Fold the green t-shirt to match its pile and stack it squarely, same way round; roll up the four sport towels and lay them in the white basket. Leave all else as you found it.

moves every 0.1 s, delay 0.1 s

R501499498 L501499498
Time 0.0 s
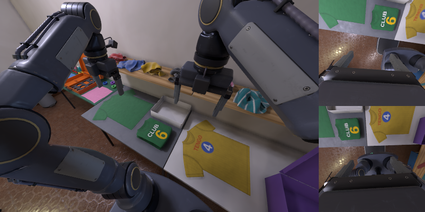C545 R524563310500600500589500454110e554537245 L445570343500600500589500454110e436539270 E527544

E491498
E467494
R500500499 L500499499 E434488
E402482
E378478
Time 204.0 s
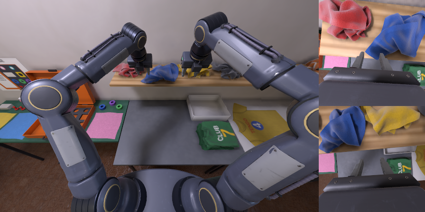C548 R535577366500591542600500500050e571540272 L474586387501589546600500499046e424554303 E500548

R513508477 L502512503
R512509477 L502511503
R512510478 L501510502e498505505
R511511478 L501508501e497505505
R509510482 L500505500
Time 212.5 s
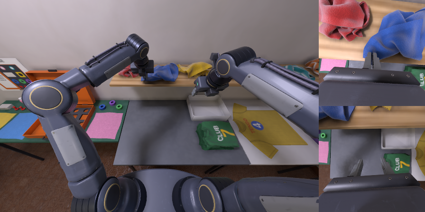C548 R545591346494588547599501513065e575539243 L476589388500587549600500499004e423554302 E500548

R500515490505489501500 L498474489502502500500
R499514491506489502500 L498476487502505500500
R498513491506489503500 L498476484503507500500
R497512492506489503505 L498477482503507499500e490495486
R498512493506488503500 L498479480503507499500
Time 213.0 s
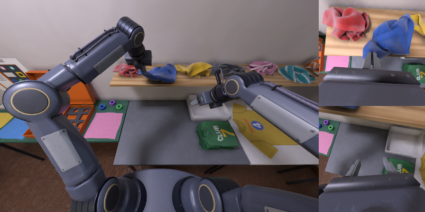C548 R545599341482583553595501531068e575541234 L475577382504585552600500493004e422550297 E500548

R498512493506488503500 L498480478502507500500
R498512493506488503500 L499480476503507500500
R498511493507489503504 L500482475503507500500
R497511493507489503500 L500485475502507500500
R497512493506489503500 L500487475502508499500
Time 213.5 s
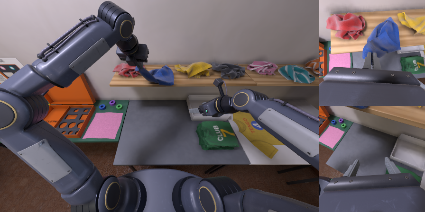C548 R544606338464574557585501553077e578543229 L474565369512582556598500478004e416545283 E500548

R497512493506489503500 L501489475503510499500
R496511492506489504500 L502490473503511499500
R495510492505489505500e505501504 L503491473502511498500
R494511492505489506500 L503491472502511498500
R492512493505489506500 L503492470503512498500
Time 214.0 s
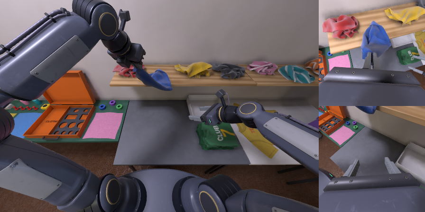C548 R542612335446564555572501569077e581544231 L475560355525579556592499461004e413541265 E500548

R491511493505489505500 L503494469503512499500
R491510493506490505500 L503496470502511499500
R492510493506490505500 L504496470502511499500
R493508494504491504500 L503496475502510498500e523498462
R494505496503494503500 L501498481501507498500e514500476
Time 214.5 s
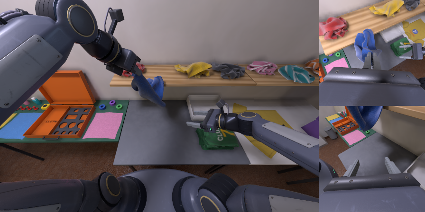C548 R538618332431553550559501581077e582543237 L477557341536576554583500444004e423538243 E500548

R496503498 L500499490
L500499496500502500500
R500500500500500500500
hold
hold
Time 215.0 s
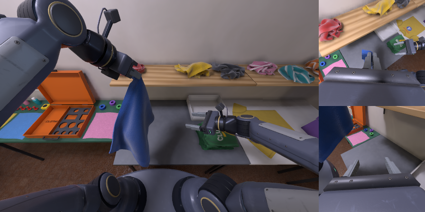C548 R536620331427550547554500584077e581542242 L477557336541575552579500438004e426538236 E500548

hold
hold
L500500500
L500501500
hold
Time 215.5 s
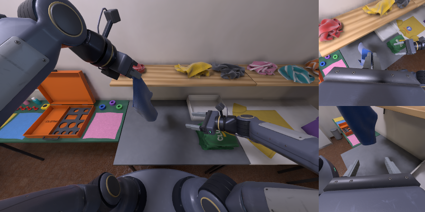C548 R536620331427550547554500584077e581542241 L477557336541575552579500438004e426538236 E500548

hold
hold
hold
hold
hold
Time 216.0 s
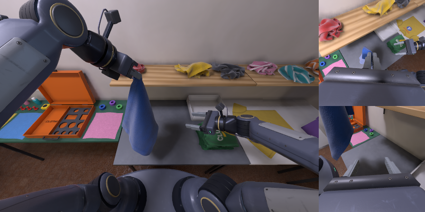C548 R536620331427550547554500584077e581542241 L477557336541575552579500438004e426538236 E500548

hold
hold
hold
hold
hold
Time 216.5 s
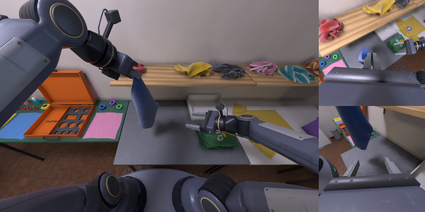C548 R536620331427550547554500584077e581542241 L477557336541575552579500438004e426538236 E500548

hold
hold
hold
hold
hold
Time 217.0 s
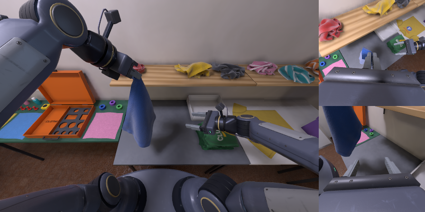C548 R536620331427550547554500584077e581542241 L477557336541575552579500438004e426538236 E500548

hold
hold
hold
hold
hold
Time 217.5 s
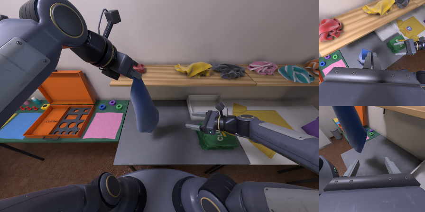C548 R536620331427550547554500584077e581542241 L477557336541575552579500438004e426538236 E500548

hold
hold
hold
hold
hold
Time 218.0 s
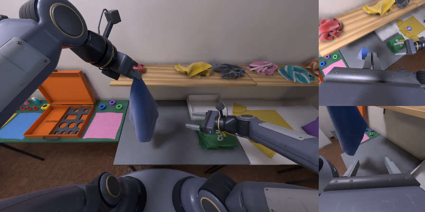C548 R536620331427550547554500584077e581542241 L477557336541575552579500438004e426538236 E500548

hold
hold
hold
hold
hold
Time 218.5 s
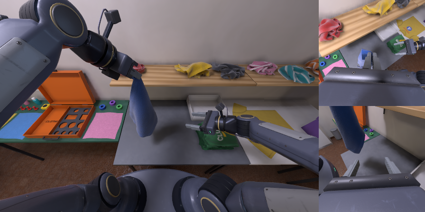C548 R536620331427550547554500584077e581542241 L477557336541575552579500438004e426538236 E500548

hold
hold
hold
hold
hold
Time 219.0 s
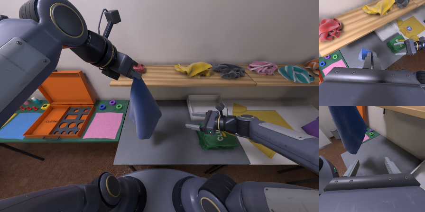C548 R536620331427550547554500584077e581542241 L477557336541575552579500438004e426538236 E500548

hold
hold
hold
hold
hold
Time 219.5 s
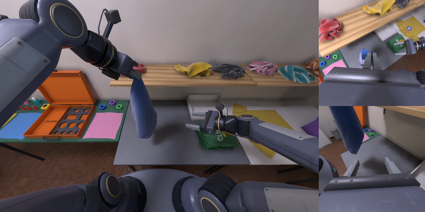C548 R536620331427550547554500584077e581542241 L477557336541575552579500438004e426538236 E500548

hold
hold
hold
hold
hold
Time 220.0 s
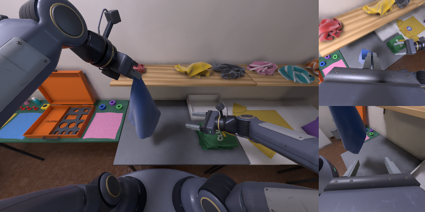C548 R536620331427550547554500584077e581542241 L477557336541575552579500438004e426538236 E500548

hold
hold
hold
hold
hold
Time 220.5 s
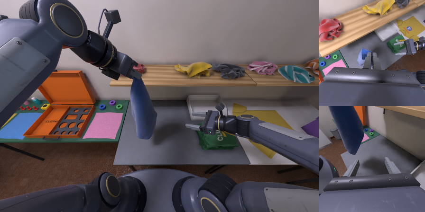C548 R536620331427550547554500584077e581542241 L477557336541575552579500438004e426538236 E500548

hold
hold
hold
hold
hold
